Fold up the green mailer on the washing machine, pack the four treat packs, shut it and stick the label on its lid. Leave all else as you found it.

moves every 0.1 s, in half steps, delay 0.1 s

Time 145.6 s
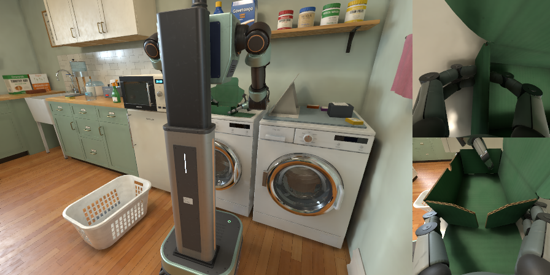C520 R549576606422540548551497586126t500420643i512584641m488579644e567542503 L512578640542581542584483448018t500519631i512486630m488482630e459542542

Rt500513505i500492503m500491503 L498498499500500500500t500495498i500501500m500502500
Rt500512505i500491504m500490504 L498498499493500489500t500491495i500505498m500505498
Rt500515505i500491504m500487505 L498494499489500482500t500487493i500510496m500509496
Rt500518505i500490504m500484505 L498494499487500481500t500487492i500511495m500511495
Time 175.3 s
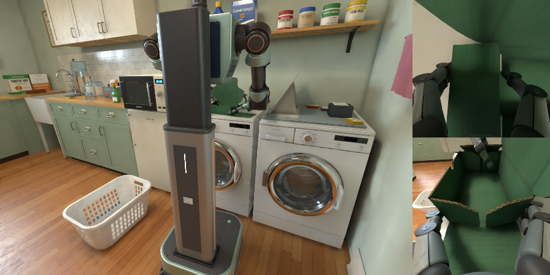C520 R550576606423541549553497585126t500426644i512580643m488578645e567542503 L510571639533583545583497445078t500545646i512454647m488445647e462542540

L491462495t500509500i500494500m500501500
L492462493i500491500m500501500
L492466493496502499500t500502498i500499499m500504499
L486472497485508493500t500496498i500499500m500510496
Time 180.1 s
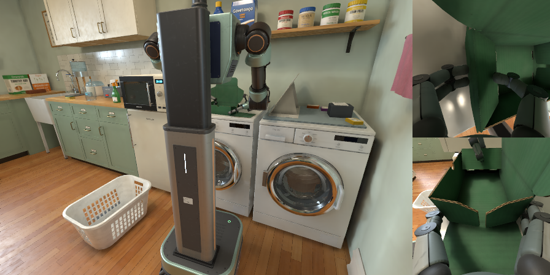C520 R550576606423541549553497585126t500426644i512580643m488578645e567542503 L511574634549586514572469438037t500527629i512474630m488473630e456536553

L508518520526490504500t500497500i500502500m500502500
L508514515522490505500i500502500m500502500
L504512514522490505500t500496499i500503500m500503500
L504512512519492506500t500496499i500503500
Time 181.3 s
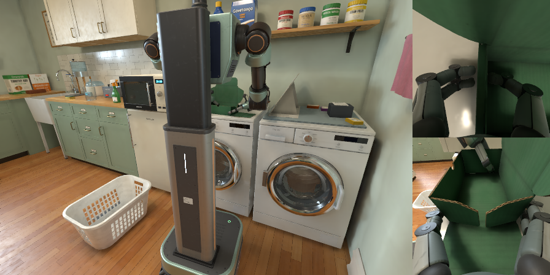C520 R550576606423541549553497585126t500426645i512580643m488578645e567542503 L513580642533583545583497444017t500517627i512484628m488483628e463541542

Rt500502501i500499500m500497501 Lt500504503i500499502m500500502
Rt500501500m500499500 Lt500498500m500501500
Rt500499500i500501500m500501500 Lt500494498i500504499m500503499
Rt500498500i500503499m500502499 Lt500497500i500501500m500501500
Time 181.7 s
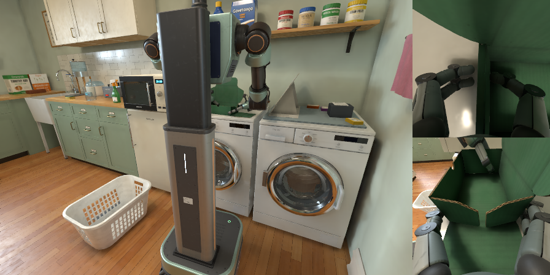C520 R550576606423541549553497585126t500425644i512580643m488578645e567542503 L513580642533583545583497444022t500521629i512482631m488482630e463541543

Rt500497499i500503498m500503498
hold
Rm500501499 Lt500501500i500503500m500503500
L498498499497500495500i500505500m500504500
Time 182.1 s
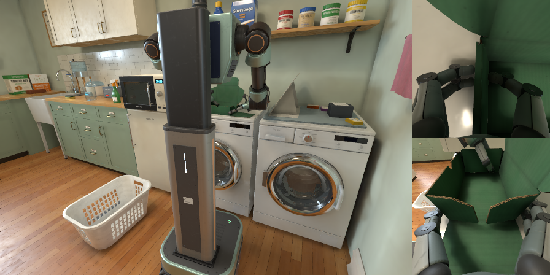C520 R550576606423541549553497585126t500422643i512584641m488581643e567542503 L513580642533583545583497444019t500519630i512483630m488482630e463541543

L498496499494500492500m500504500
Rt500503502i500498501m500495502 L499496497492500487500t500499500i500499500m500499500
Rt500509504i500494503m500491504 L499496497491500484500t500494497i500502498m500502498
Rt500515506i500489505m500487505 L499496497491500484500t500488494i500506496m500507496
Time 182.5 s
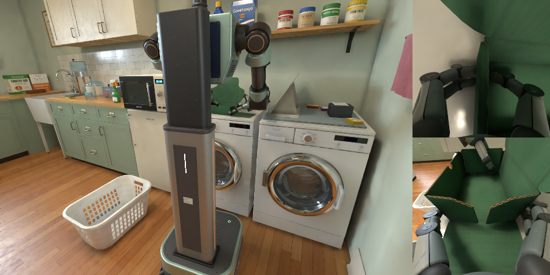C520 R550576606423541549553497585126t500422643i512584641m488579644e567542503 L513579642540582541582488445018t500520630i512485631m488484630e461540544

Rt500519506i500487506m500486505 L499494497491500484500t500485491i500510494m500511494
Rt500517505i500490504 L501494498490500486500t500490494m500511495
Rt500514504i500494502m500489503 L501494496492500487500t500492496i500510496m500512495
Rt500512504i500496502m500490504
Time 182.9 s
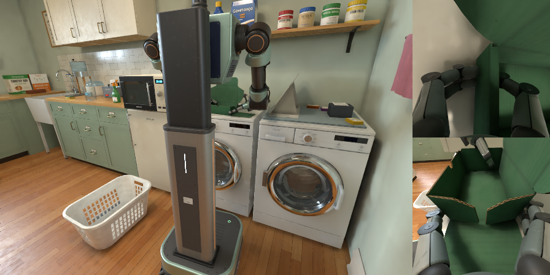C520 R551576606423541549552497585126t500425645i512579643m488576645e568542503 L513579643548580535581476446008t500512627i512489628m488486628e457540547

Rt500509504i500498501m500493503 Lt500492496m500512496
Rt500507503i500500501m500495502 L504496495499500497500t500491495m500512495
Rt500505502i500501500m500496502
Rt500503501i500502499m500498501
Rt500501500i500502498m500499500 L503496497500500500500
Rt500501500 L503498497508500507500
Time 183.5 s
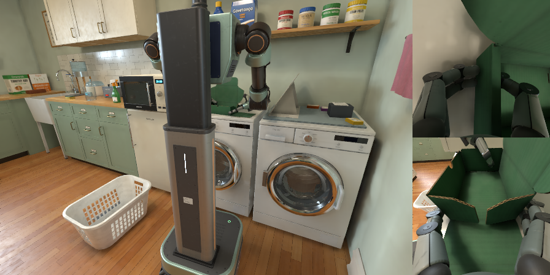C520 R551576606423541549552497585126t500424645i512581642m488577645e568542503 L512579642550580534580474446007t500512628i512490629m488486630e456540548

Rt500499500i500501499m500499500 L503500497515500518500
Rt500501501m500498501 L501500498520498523500t500489494i500510495m500513494
Rt500505502i500497502m500495502 L499500497522498522500
Rt500510504i500494503m500493503 L499504497524496510500
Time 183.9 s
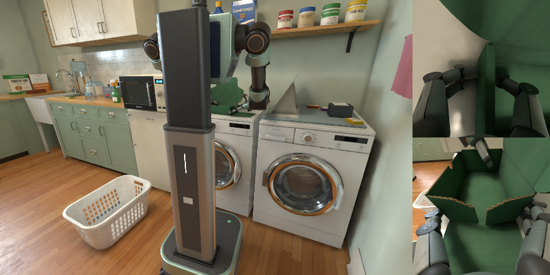C520 R550576606423541549553497585126t500422644i512582641m488578644e568542503 L512579643540581542582488444005t500511627i512490629m488488630e460541544

Rm500493503 L499504497526496498500i500511494
Rm500492503 L499510497527496490500
L499516497526498485500
Rt500507502 L497520497521500486500
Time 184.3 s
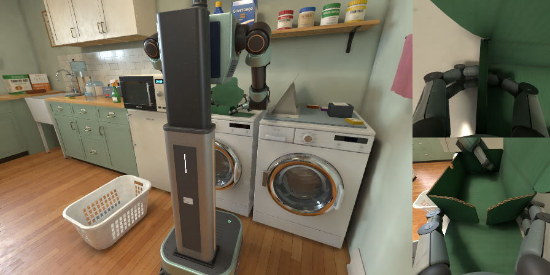C520 R550576606423541549553497585126t500425645i512580642m488577645e568542503 L512579643537573558584500446004t500511628i512490630m488490629e461544536

Rt500505502m500494503 L499528497516500489500
Rt500502501i500499501m500495502 L499534497514500490500
Rt500500501i500501500m500496502 L499536497514500490500
Rt500499499m500497501
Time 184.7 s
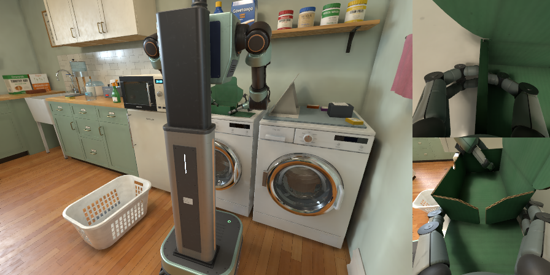C520 R550576605423540550553496585126t500426646i512579643m488577645e568542503 L512578643540568562584500446004t500512628i512491630m488490628e460545534

Ri500502499
Rt500499499m500498501
Ri500502499m500499501
Ri500502499
Rt500497498i500497502m500501499 L501532498509502492500
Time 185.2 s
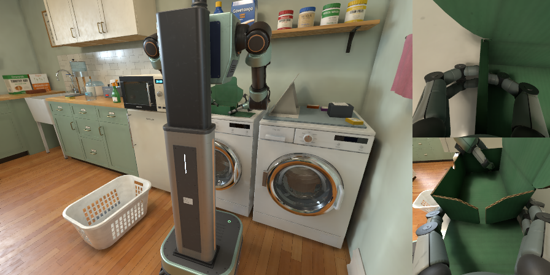C520 R550576605423541549553497585126t500424645i512581642m488577645e568542503 L512578643539568562584501446004t500512628i512491630m488490628e460546534

L501528498503502497500t500491494i500508495m500508497
Rt500497499i500497502 L499524497506500496500t500496498i500503498m500503499
L499518496t500501500i500499500m500499500
Ri500498501 Lt500502500i500498500m500498500
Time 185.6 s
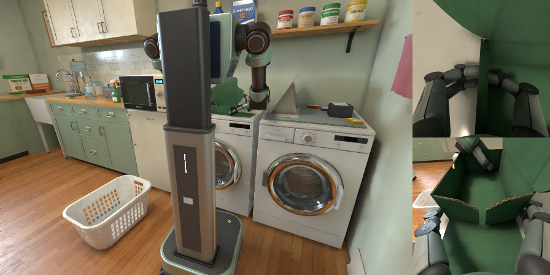C520 R550576606423541549553497585126t500421643i512579644m488578644e568542503 L512579643537571559584500446005t500512628i512490630m488490629e461545535

Lt500503500i500497500m500497500
Lt500504500i500496500m500496500
Ri500498501 L496520494t500509501i500490500m500491501
Lt500507501
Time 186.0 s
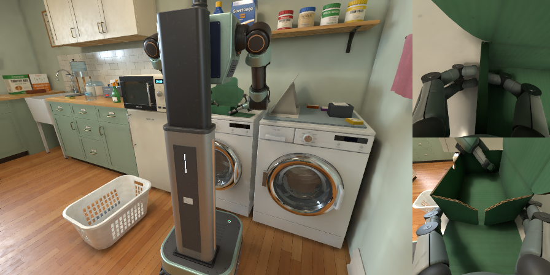C520 R550576606423541549553497585126t500421643i512579644m488578644e568542503 L513579644538570561584500446012t500516628i512487631m488486629e461545535

Ri500498501
Lm500497501
Ri500498501
hold
Lt500501500i500499500m500498500
L496516492501502498500
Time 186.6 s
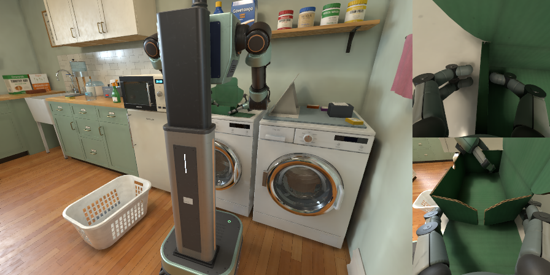C520 R550576606423541549553497585126t500421643i512578644m488578644e568542503 L513579644538569561584500446026t500522629i512479631m488479630e460545535

L496508492494504500500t500501500i500499500
Ri500499501 L496500492492504499500
L497490495491504501500
Ri500501500 L497488495496502501500
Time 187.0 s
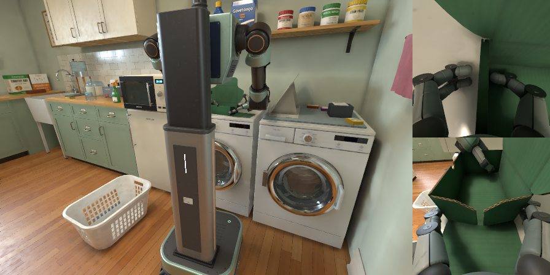C520 R550576606423541549553497585126t500421643i512577645m488578644e567542503 L512579643538574555583498445028t500523629i512478631m488477630e460544536

hold
hold
L500498500500500500500
L500498500
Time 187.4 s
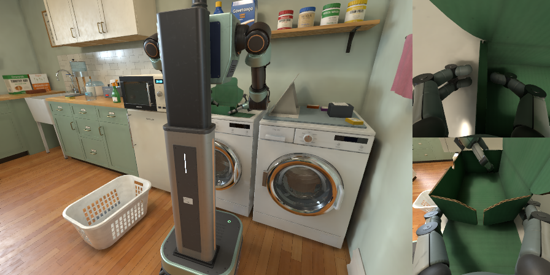C520 R550576606423541549553497585126t500421643i512578645m488578644e567542503 L512578642538575553583497444029t500523629i512478631m488477630e460544537

hold
L499496497498502499500t500501500i500499500m500499500
L492480493480512497500
L485460489459522497500
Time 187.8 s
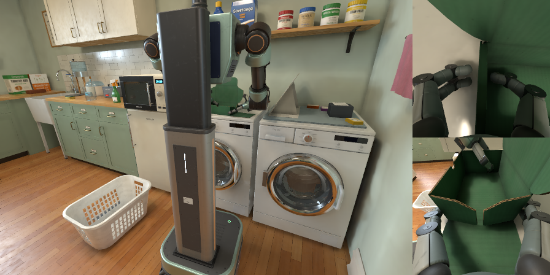C520 R550576606423541549553497585126t500421643i512578645m488578644e567542503 L512578642539576553583497444029t500523629i512478631m488477630e460544538

L478448482449522500500
L476448471448518504500t500498500i500502500m500502500
L474446464452512505500i500502499
L477450463456508506500t500497500i500503500
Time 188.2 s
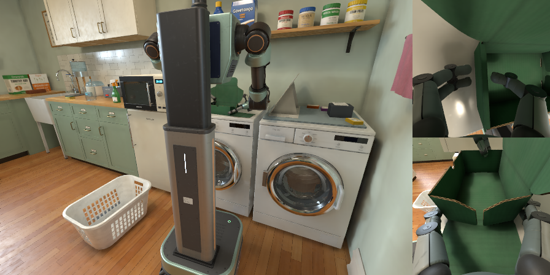C520 R550576606423541549553497585126t500420643i512578645m488578644e567542503 L508569638544588518574476437030t500524629i512477631m488477630e456535554

L486462466467504510500t500498499i500502499
L497480472481502513500t500495497i500505498m500504498
L505488472487500515500t500497500i500505500m500505500
L507492473491498516500
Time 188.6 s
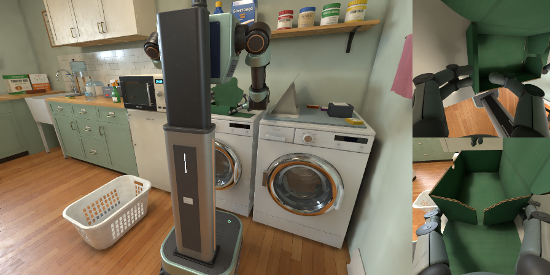C520 R550576606423541549553497585126t500421643i512578645m488578644e567542503 L505562630538592495574466441024t500520628i512480630m488479630e458529560

L506494483494500511500t500501502i500499501m500501501
Lt500497499i500503499m500503499
Lt500500501i500501500m500501500
Lt500498499i500503499m500502499
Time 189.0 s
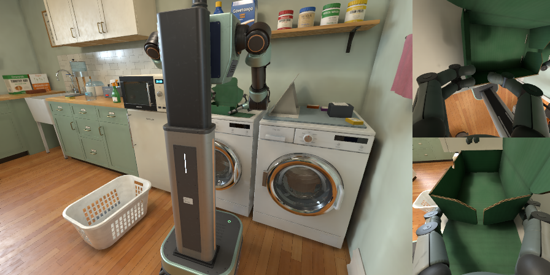C520 R550576606423541549553497585126t500421643i512578645m488578644e567542503 L506561627531595490576469443018t500519629i512483630m488483630e461528560

L499500497t500500501i500500501m500500501
L501508496t500497499i500502500m500502500
L502520494t500500501i500499501m500500501
L501522496
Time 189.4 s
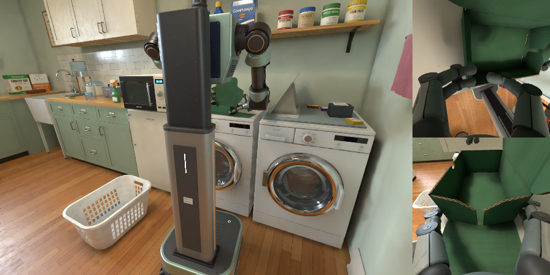C520 R550576606423541549553497585126t500421643i512578645m488578644e567542503 L506562627531595491576469443015t500517629i512485630m488484630e461528560

L499518497
L499514497
L499518497
L501524496m500496504
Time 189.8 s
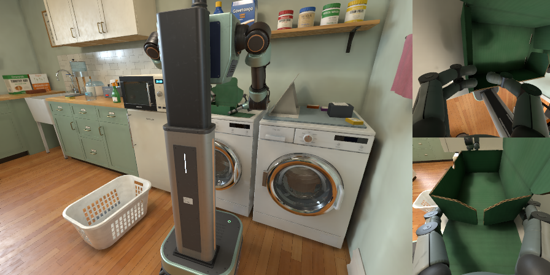C520 R550576606423541549553497585126t500421643i512578645m488578644e567542503 L506565627531595491576470443014t500517630i512485630m488487628e461529559

Ri500499500 L501528496
L502532494i500497503m500493507
L502536494i500495504m500492508
L504536493m500490509
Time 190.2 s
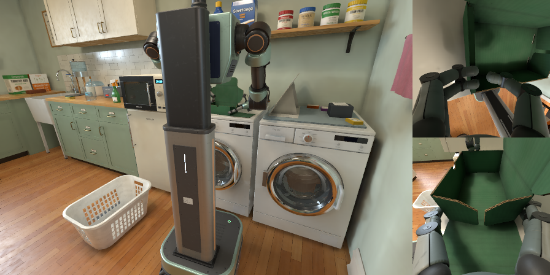C520 R550576606423541549553497585126t500421643i512579644m488578644e568542503 L506566627531595492576471443011t500517630i512488627m488490625e461529560

Li500492507m500488510
L505534491i500490508m500486511
Ri500498500 Li500489509m500485512
L505532491i500487510m500483513
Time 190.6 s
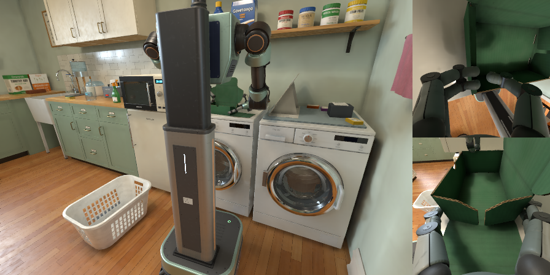C520 R550576605423541549553497585126t500421643i512579644m488578644e568542503 L506567627530595492577471443010t500517630i512489626m488491624e461528560

Ri500498501 L505522491i500486510m500481513
Ri500498501 L505512491i500485510m500480514
L504502495i500486509m500478514
L501496496495500496500i500488507m500479512
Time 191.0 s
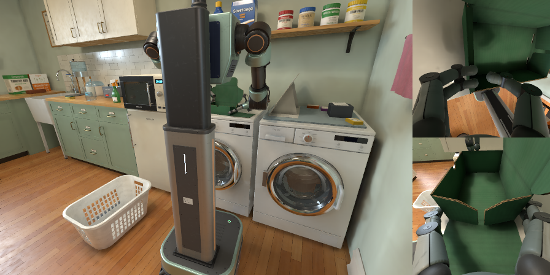C520 R550576606423541549553497585126t500421643i512578644m488578644e568542503 L506565627530595492577471443014t500517630i512485630m488487628e462528560

Ri500500501 L499498497489500484500
Ri500501500 L496504499482502471500i500495502
L496508499478504465500i500498500m500487505
L499512497476504465500i500501498m500488504
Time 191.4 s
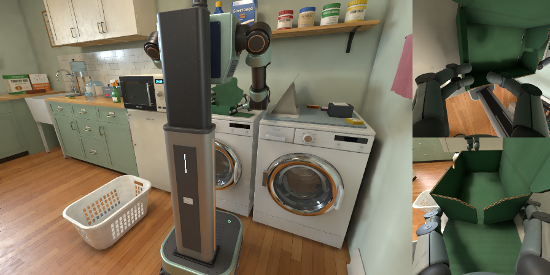C520 R550576606423541549553497585126t500421643i512578645m488578644e568542503 L507563626539591485573459445022t500517630i512476636m488480635e458527562

L501518496482504477500i500502498m500489504
L504524495i500504498m500489504
L507526492i500504498m500489504
Ri500499500 L508528490i500504499m500488505
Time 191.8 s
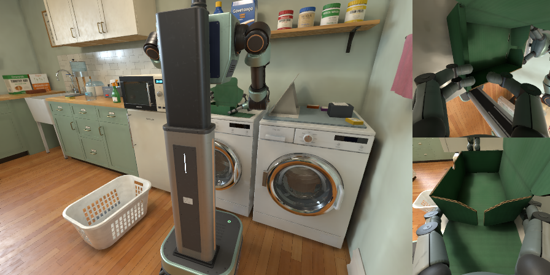C520 R550576606423541549553497585126t500421643i512579644m488578644e568542503 L506563627552581474564443449019t500517630i512479633m488483632e454524566

L508528490i500503499
L508524490497500497500i500502500
L508522490
Ri500499501 Lm500485509
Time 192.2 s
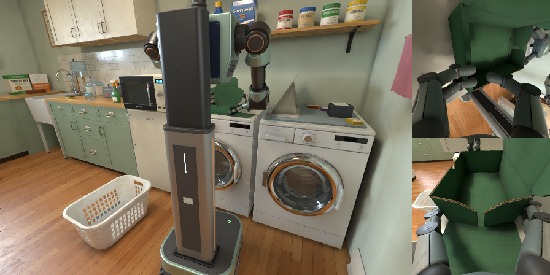C520 R550576606423541549553497585126t500421643i512578644m488578644e567542503 L507564627552581475564443448015t500517630i512484630m488486629e454525566

Rt500497498i500502499m500503498 Li500500501m500484510
Rt500492495i500508495m500508495 Lm500483510
Ri500509494
Ri500506496 Lm500482510
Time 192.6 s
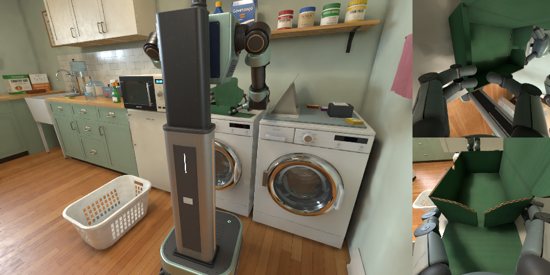C520 R550576606423541549553497585126t500416641i512582642m488582641e568542503 L507564627552581475564443448014t500517630i512485630m488487628e454525566

Li500499501m500481511
hold
Lm500480511
hold
R503500499 Lm500479511
R519492487
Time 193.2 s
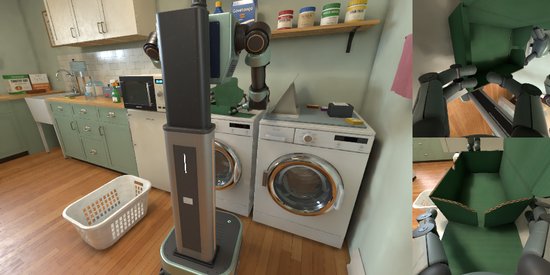C520 R550576606423541549553497585126t500412638i512587639m488586639e568542503 L507564626552581475564443448015t500517630i512484631m488486629e454525566

R537480472 Lm500478512
R544456456 Lm500478511
R542434444 Li500499501
R535422438 Li500499500m500478511
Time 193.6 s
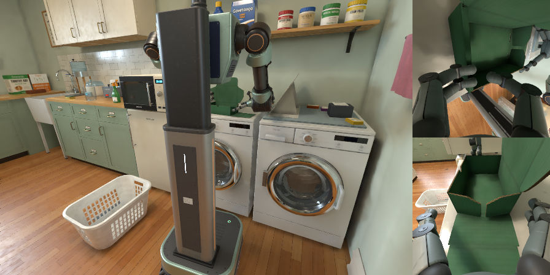C520 R557569598423541549553497585126t500413638i512587639m488586639e571544498 L507564626552581475564443448015t500517630i512484631m488486629e454524566

R528422440
R517450461 Lm500477511
Li500500499
R502498501
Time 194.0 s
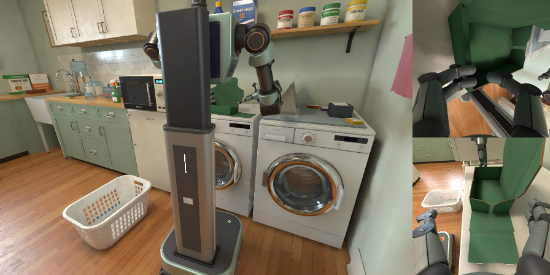C520 R562556588423541549553497585126t500413638i512587639m488586639e578546487 L507563626552581475564443448016t500517630i512483631m488485630e454524566

L505524491
hold
Lm500477510
R501502503
R503502505 Lm500476510
hold
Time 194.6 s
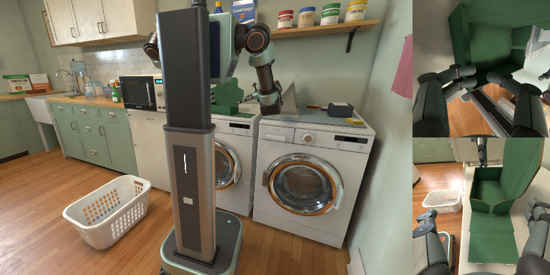C520 R562556588423541549553497585126t500413638i512587639m488586639e579546487 L507563626552581475564443448015t500517630i512484630m488485630e454524566

hold
Ri500499500
Rt500501501i500498501m500499501
Rt500505503i500495503m500496503
Rt500509505i500492505m500491505 Lm500475510
Rt500511506i500490507m500489507
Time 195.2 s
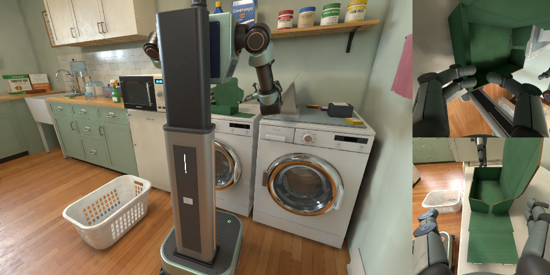C520 R563556589423541549553497585126t500415640i512584640m488584641e579545487 L507563626552581475564443448015t500517630i512484630m488485630e454524566

Ri500492505
hold
hold
hold
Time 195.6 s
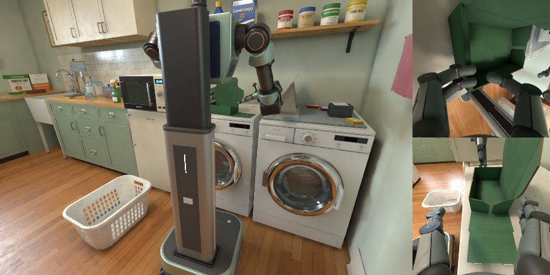C520 R563556589423541549553497585126t500424645i512575646m488575646e579545487 L507563626552581475564443448015t500517630i512484630m488485630e454524566

R503498509482520504500t500502500i500497500m500498500 Lm500475510
R504494520463540511500t500510500i500489500m500489500
R503492524454550512500t500512500i500487500m500488500
R504492525454550512500t500511500i500488500m500489499 Lm500475510
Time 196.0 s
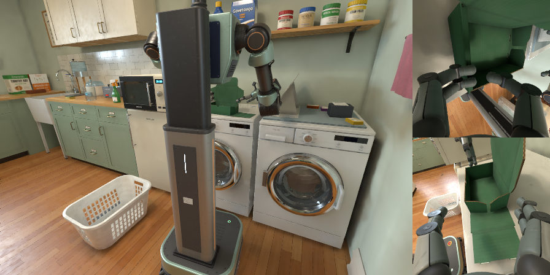C520 R563556591431547555568514572119t500431646i512567647m488568647e577546487 L507563626552581475564443448016t500517630i512484630m488485630e454524566

R505492523456550513500t500508500i500488500m500490499
R505492523456550513500t500506500i500488500m500489500
R504492525455550515500t500506500i500488500m500488500
R504492527456548513500t500506500i500488498m500488500
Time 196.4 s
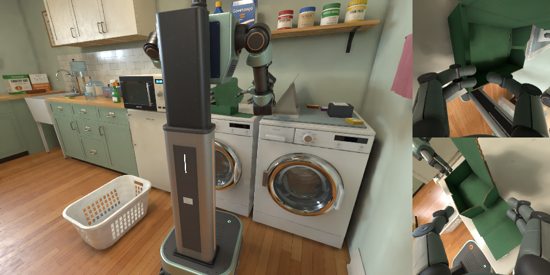C520 R565554596448561560585540533095t500441646i512553647m488554647e571547490 L507563626552581475564443448016t500517630i512484630m488485630e454524566

R504492527454550512500t500507500i500488493m500488496
R504490527453550514500t500508500i500487488m500488490
R504492525454548512500t500509500i500487487m500487485
R506492525458546511500t500509496i500490490m500489488
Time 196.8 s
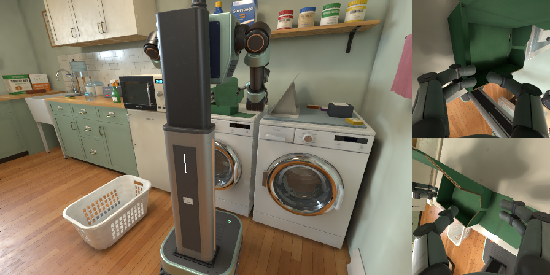C520 R566553602462576553584552485070t500450646i512536638m488538640e564543502 L507563626552581475564443448016t500517630i512484630m488485630e454524566

R503496516475530506500t500509492i500497495m500497493
R501498504491510503500t500509489i500498498m500497497 Lm500474510
Rt500512487i500499500m500497499
Rt500510492i500499500m500499500
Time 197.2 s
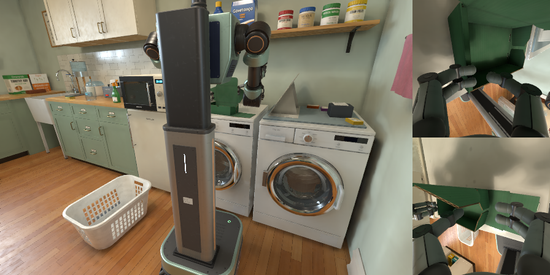C520 R566552604468583546577551462050t500462637i512530631m488530631e561539510 L507563626552581475564443448016t500517630i512484630m488485630e454524566

Rt500505501i500496499m500496499
Rt500495504i500499500m500499500
Rt500500498
Rt500502495
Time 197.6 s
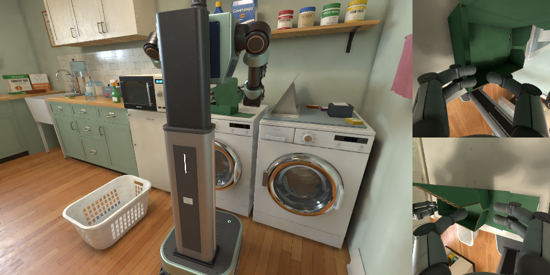C520 R566552604468582546577551463043t500467635i512527630m488528630e561539510 L507563626552581475564443448016t500517630i512484630m488485630e454524566

hold
Rt500500499i500499500m500499500
R502500501t500501500i500501500m500500501
R504500499
R509500499i500501500
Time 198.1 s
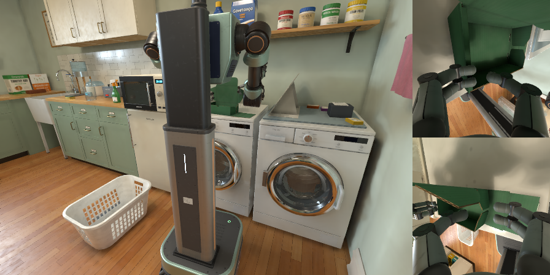C520 R566552604467582546577551463041t500469630i512527631m488527630e561539510 L507563626552581475564443448016t500517630i512484630m488485630e454524566

R516502514
R521502532
R522500543
R523500546m500500499
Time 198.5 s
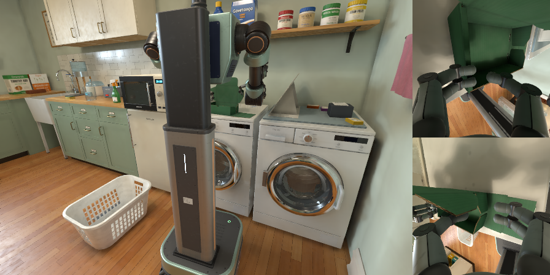C520 R569552607467582546577551463040t500470630i512528631m488528631e564537512 L507563626552581475564443448016t500517630i512484630m488485630e454524566

R522500543
R523500544t500501500
R523500544
R520500536
